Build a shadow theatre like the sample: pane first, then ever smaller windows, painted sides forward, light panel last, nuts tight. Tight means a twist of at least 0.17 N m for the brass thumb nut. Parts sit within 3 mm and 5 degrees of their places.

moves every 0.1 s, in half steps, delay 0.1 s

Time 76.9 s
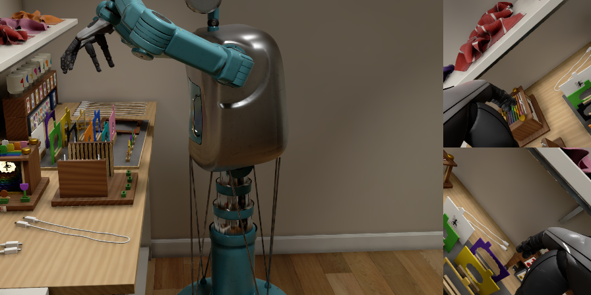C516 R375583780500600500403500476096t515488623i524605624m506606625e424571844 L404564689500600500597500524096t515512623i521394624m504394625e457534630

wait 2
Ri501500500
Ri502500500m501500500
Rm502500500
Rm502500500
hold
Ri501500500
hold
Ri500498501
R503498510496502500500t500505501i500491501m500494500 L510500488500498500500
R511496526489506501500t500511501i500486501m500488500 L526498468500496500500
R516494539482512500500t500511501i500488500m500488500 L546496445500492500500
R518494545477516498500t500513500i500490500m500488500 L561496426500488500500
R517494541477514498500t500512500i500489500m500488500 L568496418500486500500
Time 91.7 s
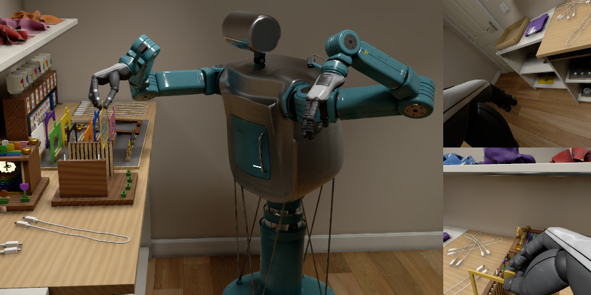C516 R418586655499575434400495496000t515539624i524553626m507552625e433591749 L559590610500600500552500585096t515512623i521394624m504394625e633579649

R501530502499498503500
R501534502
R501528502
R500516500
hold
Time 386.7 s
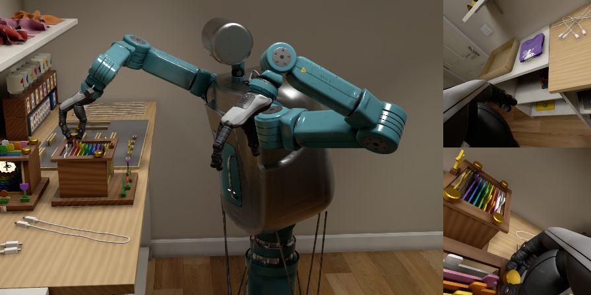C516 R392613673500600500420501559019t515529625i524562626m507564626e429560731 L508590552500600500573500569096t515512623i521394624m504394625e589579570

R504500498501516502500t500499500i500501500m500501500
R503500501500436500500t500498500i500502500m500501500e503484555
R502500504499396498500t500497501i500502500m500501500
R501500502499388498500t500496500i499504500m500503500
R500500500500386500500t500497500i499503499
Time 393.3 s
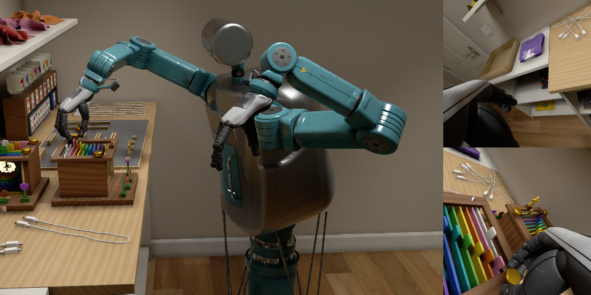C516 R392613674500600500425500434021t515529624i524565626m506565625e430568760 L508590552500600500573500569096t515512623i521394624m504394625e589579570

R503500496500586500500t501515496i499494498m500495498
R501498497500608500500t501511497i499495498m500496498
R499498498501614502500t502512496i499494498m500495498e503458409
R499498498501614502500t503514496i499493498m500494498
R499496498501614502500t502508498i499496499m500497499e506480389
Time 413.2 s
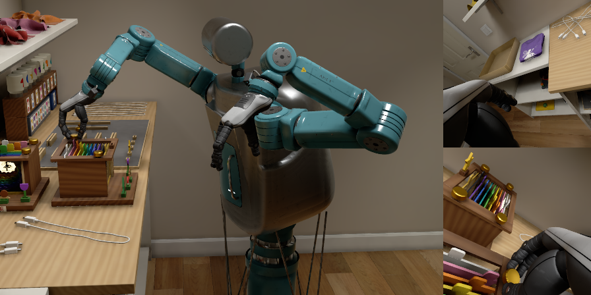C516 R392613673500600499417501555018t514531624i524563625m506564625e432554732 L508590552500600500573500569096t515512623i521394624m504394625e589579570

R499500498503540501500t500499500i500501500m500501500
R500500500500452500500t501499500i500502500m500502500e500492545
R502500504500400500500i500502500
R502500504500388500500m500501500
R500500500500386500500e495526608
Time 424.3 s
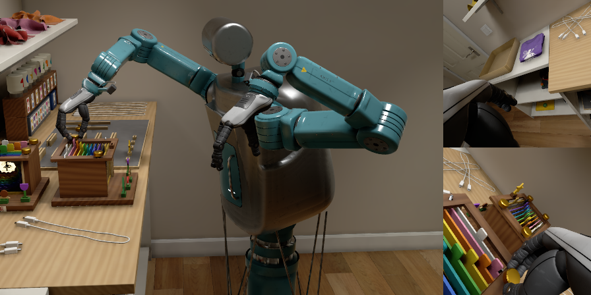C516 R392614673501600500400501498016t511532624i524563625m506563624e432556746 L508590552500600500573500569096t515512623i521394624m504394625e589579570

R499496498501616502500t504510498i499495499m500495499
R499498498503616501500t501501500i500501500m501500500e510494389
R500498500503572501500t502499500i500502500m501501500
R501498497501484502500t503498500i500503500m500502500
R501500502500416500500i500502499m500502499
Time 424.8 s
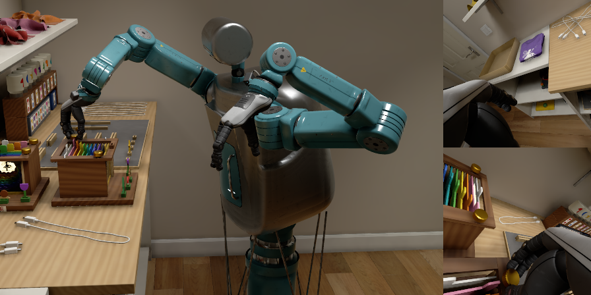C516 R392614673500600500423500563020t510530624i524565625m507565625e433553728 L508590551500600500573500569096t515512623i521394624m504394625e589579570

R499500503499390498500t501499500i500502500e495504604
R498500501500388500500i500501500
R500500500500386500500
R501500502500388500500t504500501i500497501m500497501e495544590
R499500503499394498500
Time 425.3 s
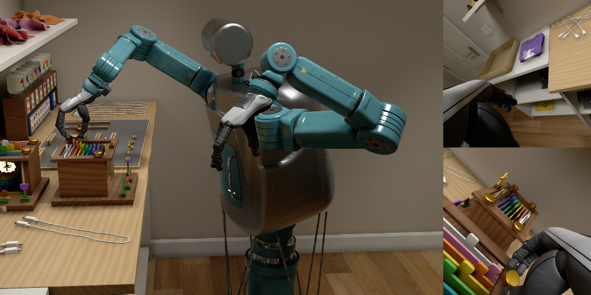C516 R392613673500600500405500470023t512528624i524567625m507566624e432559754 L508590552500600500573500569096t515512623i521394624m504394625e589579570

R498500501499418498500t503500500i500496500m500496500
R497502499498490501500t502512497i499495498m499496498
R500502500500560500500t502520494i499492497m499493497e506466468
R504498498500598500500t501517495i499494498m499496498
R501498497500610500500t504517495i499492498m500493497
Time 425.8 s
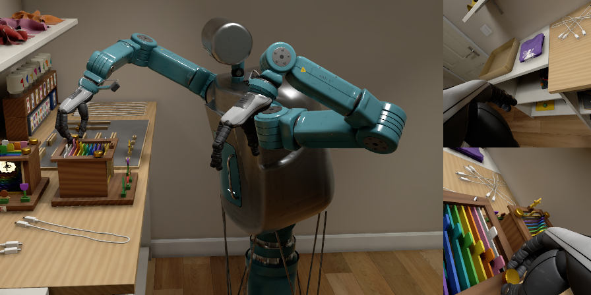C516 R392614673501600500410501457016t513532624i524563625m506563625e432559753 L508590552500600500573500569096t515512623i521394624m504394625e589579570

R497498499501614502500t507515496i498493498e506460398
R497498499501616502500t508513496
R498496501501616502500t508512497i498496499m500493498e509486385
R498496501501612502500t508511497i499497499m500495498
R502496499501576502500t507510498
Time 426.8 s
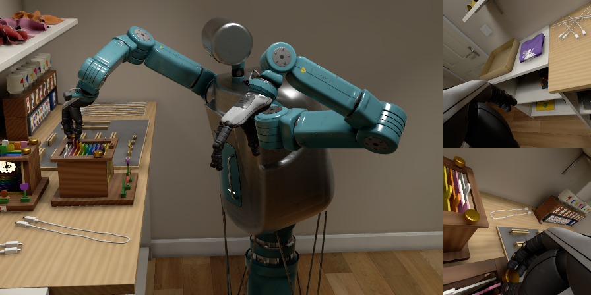C516 R392614673500600500433500574018t516531625i524564625m507564625e433555722 L508590552500600500573500569096t515512623i521394624m504394625e589579570

R500498500500490500500t498500500i500501500m500501500
R500500500500460500500t498499500i500501500
R498500501500424500500t499498500i500502500m500502500e498488566
R499500503500404500500t499498500i500502500m500502500
R501500502500398500500t499497500i500503500m500503500
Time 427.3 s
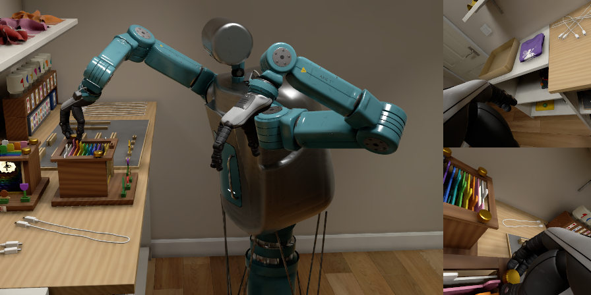C516 R392613673500600500410500543022t515528625i524565625m507566625e433553735 L508590552500600500573500569096t515512623i521394624m504394625e589579570

R501500502499396498500m500501500e494522598
R500500500499396498500t500503500i500499500m500498500
R500500500500396500500t501505500i500495500m500495500e497538582
R499502503498402501500
R498502501497468499500t501503499i499500500m500499500
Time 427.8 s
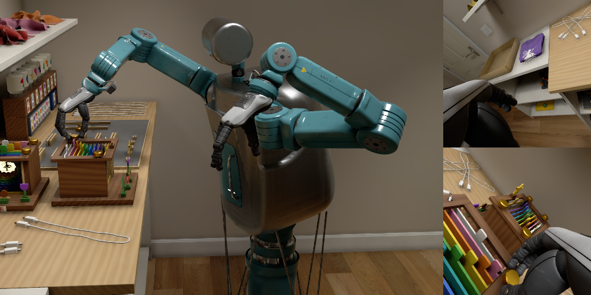C516 R392613673500600501413500451020t515529625i524565625m507565625e432562758 L508590552500600500573500569096t515512623i521394624m504394625e589579570

R500500500499548498500t501510497i499498499m500498498e503476471
R501500497502594499500t500513496i499496498m499496498
R499498498501606502500t501513496i499495498e506456411
R497498499501608502500t504514495i499494498m499493497
R499498498501608502500t507515495e507478395
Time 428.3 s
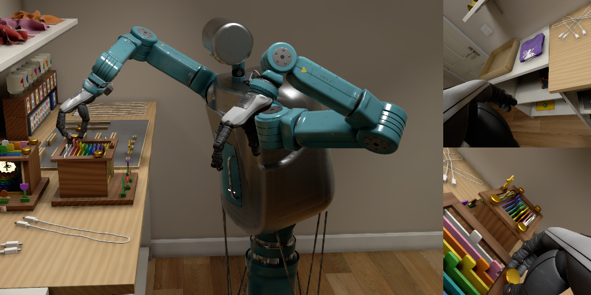C516 R392614673501600500400501502017t511532624i524564625m506564625e432554742 L508590552500600500573500569096t515512623i521394624m504394625e589579570

R499498498501608502500t507515496i499493499m500494498
R499496498501604502500t508516495i499493498m500494498
R498496496501572502500t509516495i499492498e506506429
R498498496501532502500t510514496i498493498m500497499
Rt511512497i498494498
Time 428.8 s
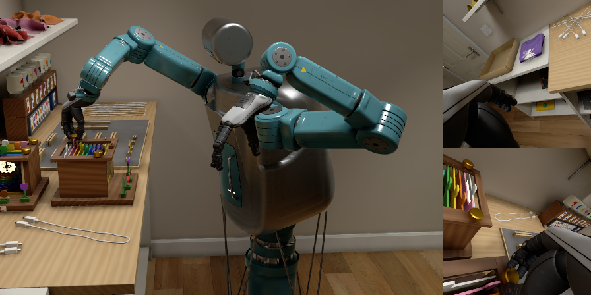C516 R392614673500600500431500573014t509534623i524564625m506562624e433554723 L508590551500600500573500569096t515512623i521394624m504394625e589579570

R497498499500502500500t511511498i498495499m500497499
Rt510509498i499496499m500498499
R497496499500492500500t504504499i500498499m500499499
R497496499500478500500t500500499i500500499m500500499
R497496499500450500500t500499500i500501500m500501500
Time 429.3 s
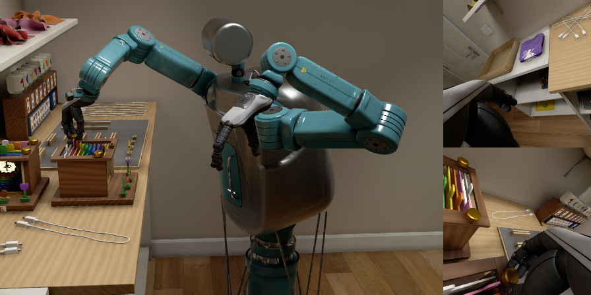C516 R392614673500600500424500565017t509532623i524565625m506563624e433554724 L508590552500600500573500569096t515512623i521394624m504394625e589579570

R497496499500422500500t500499500i500502500m500502500e498490571
R498496501498406501500t500499500i500502500m500502500
R499498503500402500500t500499499i500502500m500502500
R500500500500402500500i500501500m500502500e496522592
R500502500499402498500m500501500
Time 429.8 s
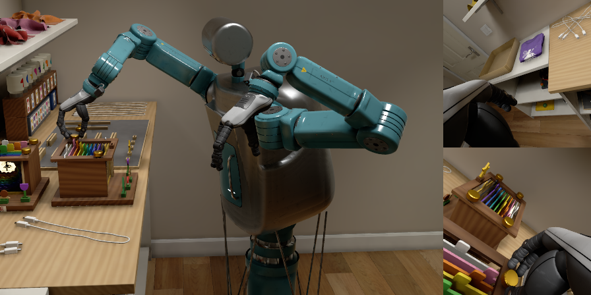C516 R392613673500600500400500493023t509529623i524567625m506566624e432555746 L508590552500600500573500569096t515512623i521394624m504394625e589579570

R501500502499400498500m500499500
R499500503500404500500m500499500e496544567
R496500502498434501500t503498501m500500501
hold
Rt504497501m501501500
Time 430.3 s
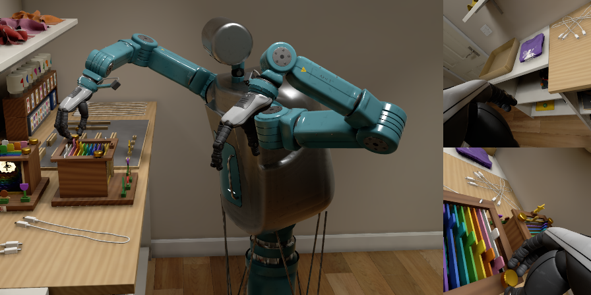C516 R392613673500600500426499433024t511528623i524567625m506566625e432564760 L508590552500600500573500569096t515512623i521394624m504394625e589579570

Rt504500501i499500500m501499500
Rt503503501i499496501m501496501
Rm500496501
Rt501505500i500495500m500495500
Rt501504499i500498499m500498499
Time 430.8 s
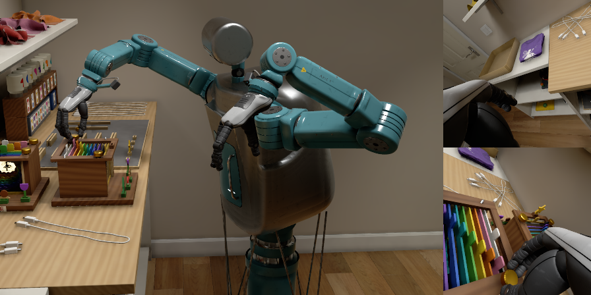C516 R392613673500600500425500433019t515529625i524564625m507563626e432564760 L508590552500600500573500569096t515512623i521394624m504394625e589579570

Rt502515496i499493498m499493497
Rt503524491i498489496m499489495
R500502500500510500500
R500504500500524500500t502521493
R499504498502544499500t501515496i499493498m500493497
R500504500502564499500t502516495i499493498m500492497e505464457
R500504500500576500500t504517495i499492498
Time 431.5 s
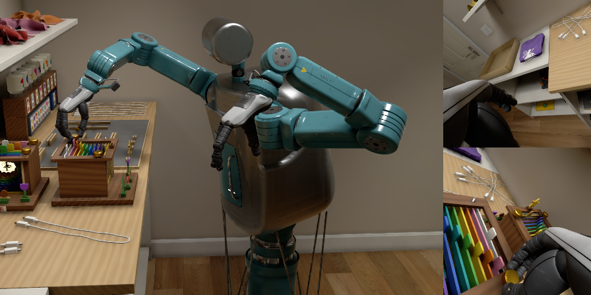C516 R392613673500600500412500453017t512531624i524562625m506562625e432559755 L508590552500600500573500569096t515512623i521394624m504394625e589579570

R500502500500580500500t506518494m500491496
R500500500500582500500m500490496
R501500497500582500500t509517495e505476419
R501500497501558502500t510515496m499492497
hold
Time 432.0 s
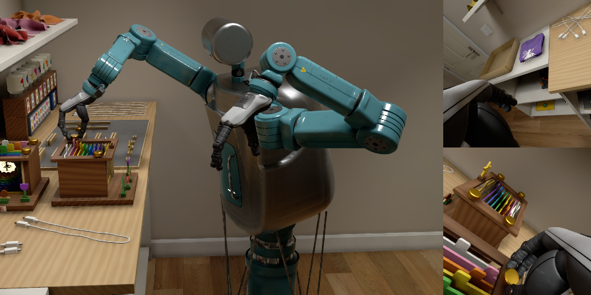C516 R392614674500600500403500525013t507533623i525562625m507560625e433553738 L508590552500600500573500569096t515512623i521394624m504394625e589579570

R502498495t514513497m499495498
Rt514511497m500497498
Rt511509498i498493498m500498499
R499498494499488498500t504504499i499497499m500499499
R499496494499472498500t499500500i500499500m500499500
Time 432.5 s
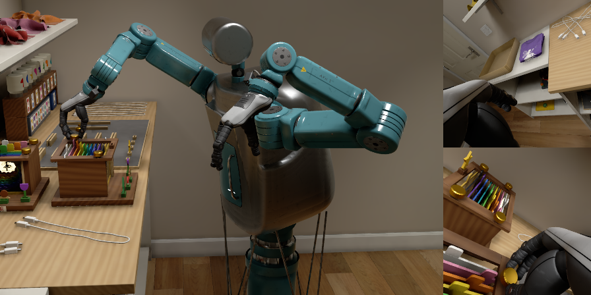C516 R392614674500600501403500525014t509533623i525563626m506559624e433553738 L508590552500600500573500569096t515512623i521394624m504394625e589579570

R499496494497450499500t499500500i500501500m500501500
R502496495498430501500t500499500i500501500e498516562
R502496495500420500500t501499500i500502500m500502500
R501498497500420500500t501496500i500504500m500504500
R502500499499420498500t504495500m500505499e496536558
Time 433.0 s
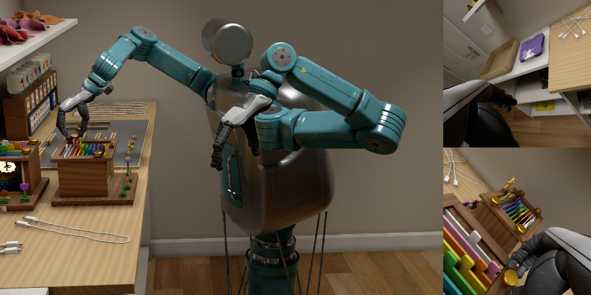C516 R392613673500600501409500459022t508529623i525567626m506565625e432559753 L508590552500600500573500569096t515512623i521394624m504394625e589579570

R500500500497422499500t508501501i499496500m501501500
R498498501498448501500t506505501i499493500m500501501
R500500500500480500500t504504501m500501501
R501502497500506500500t501502500i500497499m500499500
R501506497500526500500t501512496i499493497m500494498e503484487
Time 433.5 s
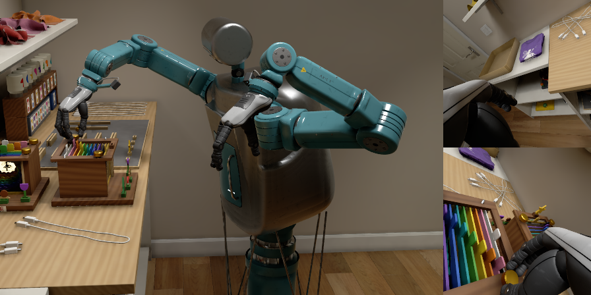C516 R392613673500600500424500435021t514529625i524563626m506566626e431564759 L508590552500600500573500569096t515512623i521394624m504394625e589579570

R502504499500548500500t502522492i498489496m500489496
R501502497500568500500t503526490i498488496m499489495
R499500498500578500500t504524491i498488496m499489495e504464437
R497500499500580500500t507521493i498490497m499490496
R496498500500576500500t510523492m500488495
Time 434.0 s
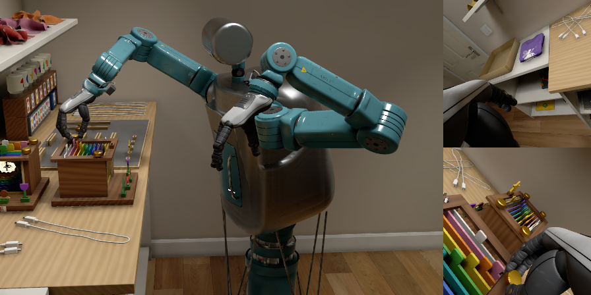C516 R392614672500600500401500488014t508532623i525559625m506565625e432556747 L509590551500600500573500569096t515512623i521394624m504394625e589579570

R496500500500572500500t512524491i497490497m500487495e505480430
R496500502503568501500i497491497
R497498504503562501500t505520493i498495498m499489496
R499500507502536499500t501508498i500499499m499495498
R502498508500504500500t495496501i501503501m499500500
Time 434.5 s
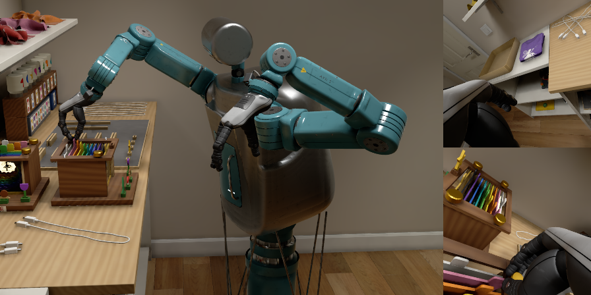C516 R392614672500600500408500540009t516536623i523554623m507566626e432553732 L508590551500600500573500569096t515512623i521394624m504394625e589579570

R502498508500480500500t496495501i501504501m500500499
R502498508500468500500t497495500i501504500m500501499
R501498506499462498500t497497499i501504500m500502499e500500540
R500498504499460498500t498500499i500502500m500501500
R500498504500448500500t498498500i500504501m500502501
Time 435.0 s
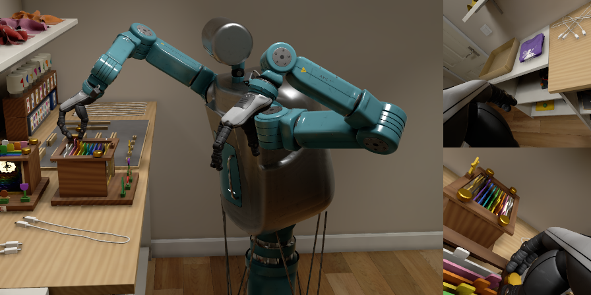C516 R392613673500600500401500515021t514528624i524560624m507568625e433553741 L508590552500600500573500569096t515512623i521394624m504394625e589579570

R499498503500434500500t498498500i500503500m500501500
R500500500499426498500t498498500i500502500m500499500e497524564
R500502500499424498500
R500500500500424500500m500499500
R498500501498426501500t502501500i500502501m500499500
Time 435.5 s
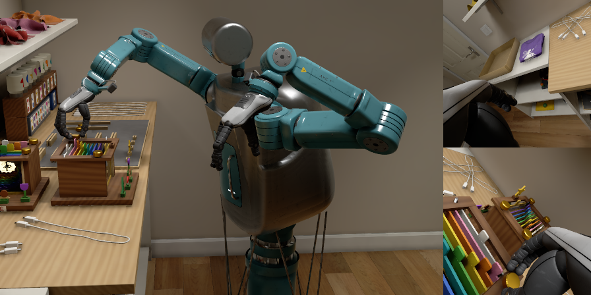C516 R392613673500600500416500446025t512525624i524563624m507567625e432560756 L508590552500600500573500569096t515512623i521394624m504394625e589579570

R498500501498448501500t503505500i500498501m500495500
R500500500t502500500
R501502497500506500500t501500500i500496500m500495500e502492495
R501504497500526500500t501502500i500499500m499500500e502482483
R501504497502548499500t501512498i499496499m499497499
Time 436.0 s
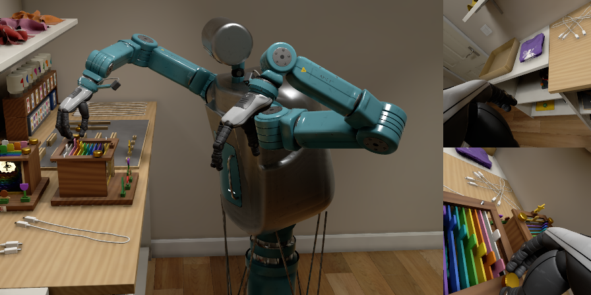C516 R392613673500600500420500440021t515525624i524560625m507562625e432562759 L508590552500600500573500569096t515512623i521394624m504394625e589579570

R501502497502568499500t502522494i498492497m499492496
R500500496500578500500t503529490i498488495m499487494e505462439
R498500496498580501500t505530488i498488495m499485493
R497498499501576502500t504525490i498491496
R498496501500570500500t502517494i499498499m500488495
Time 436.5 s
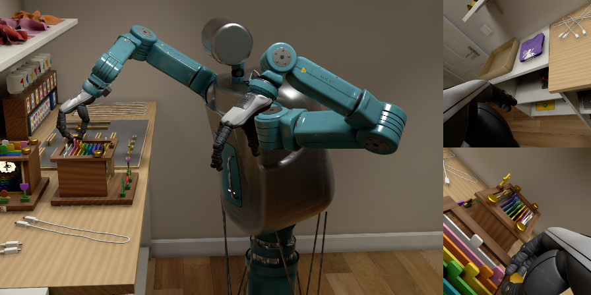C516 R392614672500600500400500502011t516533623i523553623m505563625e432555743 L508590551500600500573500569096t515512623i521394624m504394625e589579570

R498498501500566500500e506484434
R499500503500562500500t497509496
R499500503502536499500t500504498i500499500m500494497
R502500504502504499500t503501500i500499500m499499499
R503500505500480500500t504501500i500501500m499500499
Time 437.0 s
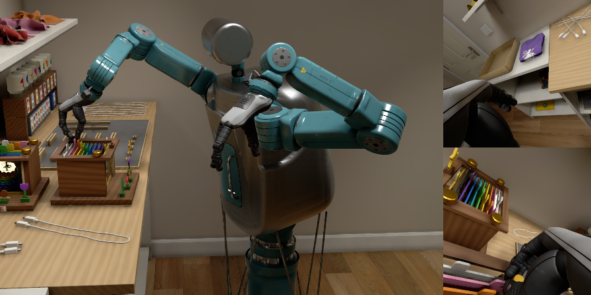C516 R392613672500600500408500539008t515535622i522551622m506565626e433553733 L508590551500600500573500569096t515512623i521394624m504394625e589579570

R503498505500468500500t504500500i500502500m499500499
R502498504500462500500t502499499i500503500m499501499
R500498504500462500500t501497500i500505501m499503500
R500498504500474500500i500505500
Rt499498500m500501500
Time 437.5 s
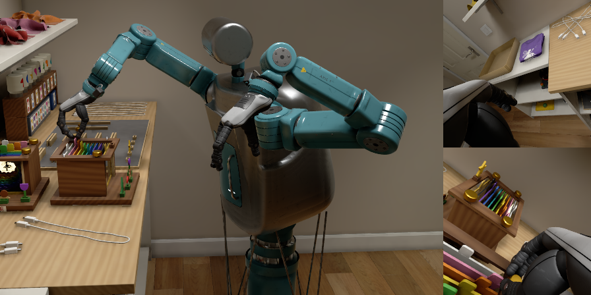C516 R392613673500600500401500511015t520532622i522557622m504568625e432554742 L508590552500600500573500569096t515512623i521394624m504394625e589579570

Ri500501500
Ri500499500
Rt498500500
hold
Rt498501500
R501502502
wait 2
Rt499499500i500503501m500501500
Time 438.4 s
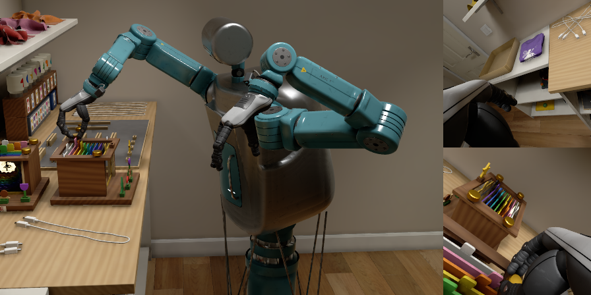C516 R392613673500600500401500511016t519531622i522557622m505568625e432554742 L508590552500600500573500569096t515512623i521394624m504394625e589579570

Rt497494501i501510502m501503500
Rt496491502i501512503
Rt496491502i501510502m501502500
Rt499495501m501501500
R500488500t500499500i501503500
R500474500e510484502
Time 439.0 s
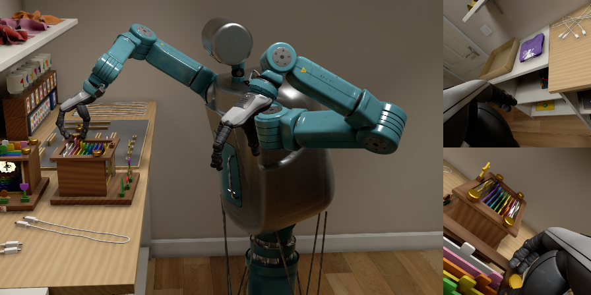C516 R392613673500600500401500510033t515522624i523570625m506571625e432554742 L508590552500600500573500569096t515512623i521394624m504394625e589579570

R503480505
R506500512
R506518512
R503522505
R501516502
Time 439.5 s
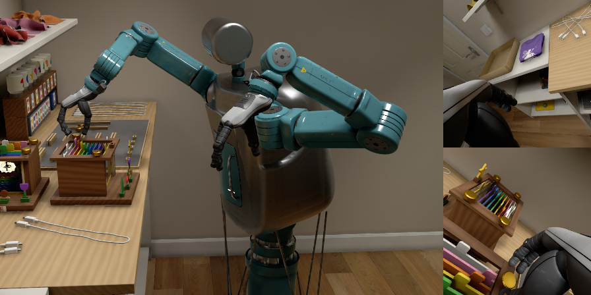C516 R393613675500600500401500510033t515523624i524571625m506571625e433553744 L508590552500600500573500569096t515512623i521394624m504394625e589579570

R500506500
hold
hold
R500498500500484500500t500503500i500497500m500497500
R498498501500464500500t501506499i499498500m500497499
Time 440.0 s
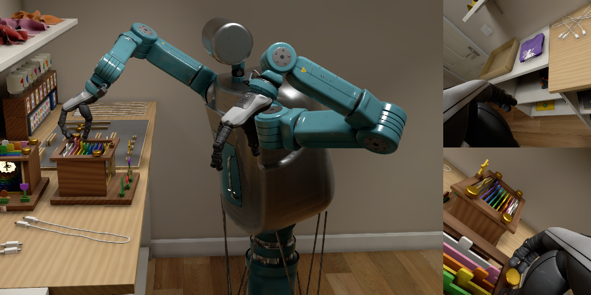C516 R393613675500600500400500506032t515523624i524570625m506571625e433554745 L508590551500600500573500569096t515512623i521394624m504394625e589579570

R498498501500440500500t500501500i500500501m500499500
R500500500500418500500t500503500i500499500m500498500e501528567
R501502502500408500500t501511498i499494499m500495499
R498498501500412500500t500502501i500495500m500496501
R498498501500444500500t500501501m500496501
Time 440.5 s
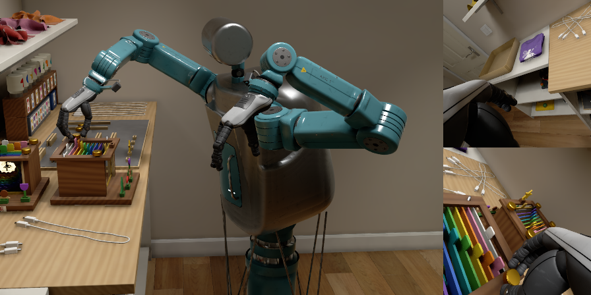C516 R393613676500600500420500440020t516531623i523566625m506566625e433562761 L508590552500600500573500569096t515512623i521394624m504394625e589579570

R501500497t499495501i501497501m500502501
R503504496500510500500i500495500
R501504497500530500500t499501500i500496500m500499500
R500502500500552500500t501514497i499495498m500491497e503472471
R500502500500570500500t502526492i498490496m499486495
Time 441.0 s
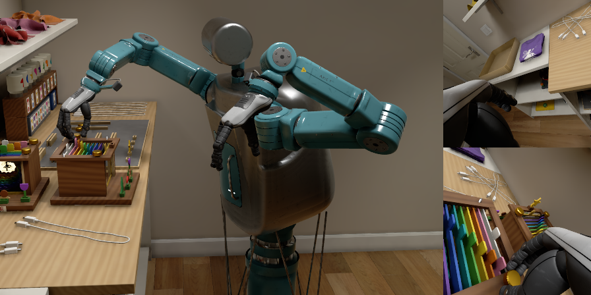C516 R393614675500600500413500450018t515530624i524561625m506565626e432561759 L508590552500600500573500569096t515512623i521394624m504394625e589579570

R499500498500578500500t503526490i498489495m499485494e504460437
R499500498500580500500t503520493i498492497m500488495
R498500501500576500500t505522492i498492497m500486494
R497498504500570500500t505523490i498493497m499485493
R497498504502566499500t506526489i498492497m498483492e505486435
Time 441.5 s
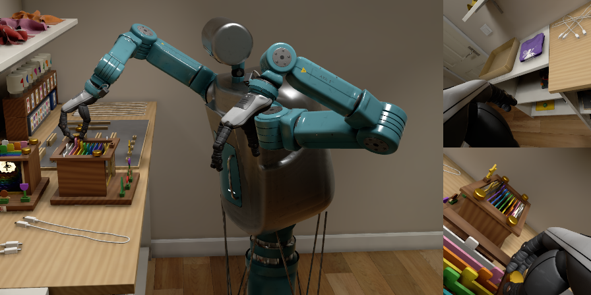C516 R393614674500600500401500516013t513533623i523557623m507565625e432554742 L508590551500600500573500569096t515512623i521394624m504394625e589579570

R497498504502560499500t504519493i499495498m499487495
R501498506500532500500t497502500i500501501m501496499
R502500508500500500500t497495501i501504501m501500500
R502500508500476500500t498495501i501505501m500501499
R501498506500466500500t498495501i501505501m500502500
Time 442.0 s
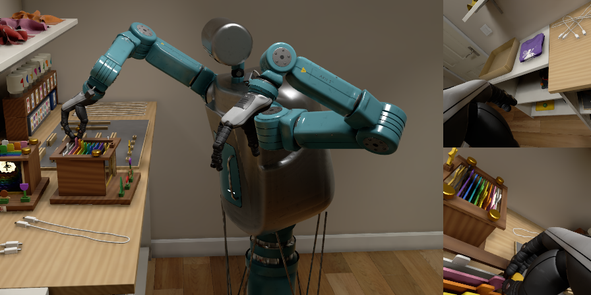C516 R393614675499600500406499534014t516533623i523557623m507566626e433553737 L508590551500600500573500569096t515512623i521394624m504394625e589579570

R503496505499462498500t498497500i500504501m500503500
R500496504499464498500t498497500i500504501m500503500
R499498503500476500500t498498499i500503500m500501500
R500500500t498498499
hold
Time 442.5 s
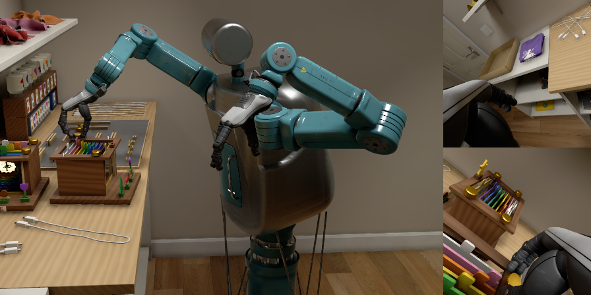C516 R393613675500600500401500510023t514527623i523562624m507569626e433554744 L508590552500600500573500569096t515512623i521394624m504394625e589579570

hold
Rt500501500
Rt501500501i500503501 L496502500
L488504499501504502500
Rt501499501 L477506498504508503500e482510478
Ri500502501 L463510499506510504500e471518465
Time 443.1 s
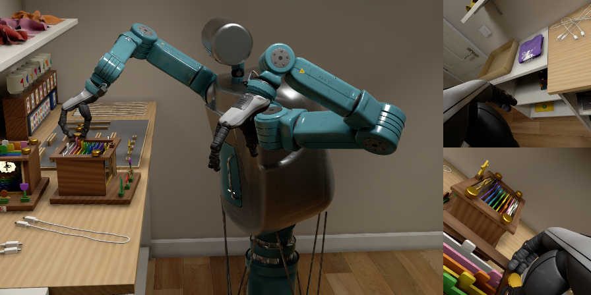C516 R393613675500600500401500510025t514527624i523565625m507569626e433554744 L506591552499600501575500567096t515512623i521394624m504394625e587580568

Rt501499501i500502501 L448514500507512505500e460520457
Rt501499500i501502500 L435516504508516507500e448524452
Rm499500500 L424516510508520507500e438524449
Ri500501500 L413516518507524505500e425522446
L404516527507526505500e412522446
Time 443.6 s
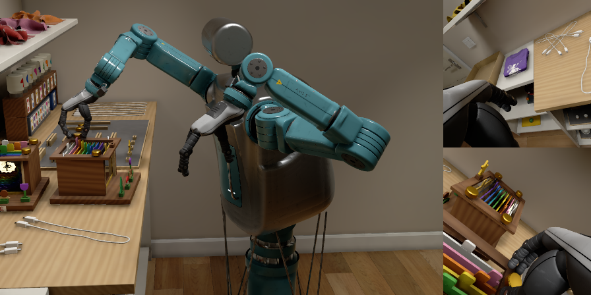C516 R393613675500600500401500510028t515525624i524568625m506569626e433554744 L485595555495599510586499551096t515512623i521394624m504394625e572586555

L398514537506526504500e402520449
L394512548504528503500
L392510560501530502500
L394508570499530503500e386500475
L401506578496528502500e386492489
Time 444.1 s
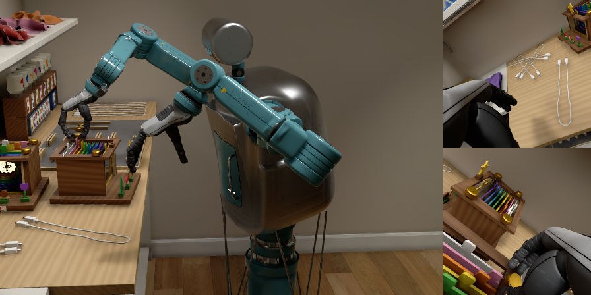C516 R393613675500600500401500510028t515525624i523568625m506569626e433554744 L460598569497599514596499529096t515512623i521394624m504394625e542589545

L410502582494526501500e391486498
L420504584493526499500e395484507
L429502581491524500500e408478514
L441502578489522501500e417482518
L453502571489518501500e426480522
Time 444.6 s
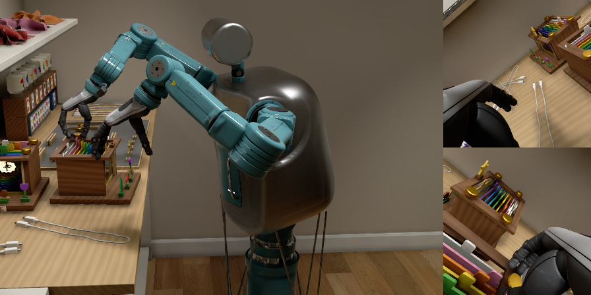C516 R393613675500600500401500510028t515525624i523568625m506569626e433554744 L439599593500600505600500505096t515512623i521394624m504394625e514584548

L461504560491516500500e441480521
L473502548494512501500
L483500533496508500500
L491500518
L495500507498502501500
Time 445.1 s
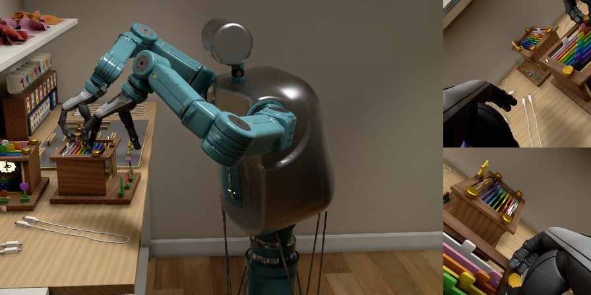C516 R393613675500600500401500510028t515525624i523568625m506569626e433554744 L433599602500600500600500497096t515512623i521394624m504394625e503581553

hold
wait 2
Lt505497501i500497499m500499500
Lt534476501i501487494m500492499
Lt557446489i503478488m500478495
Lt553420469i505468477m500465486
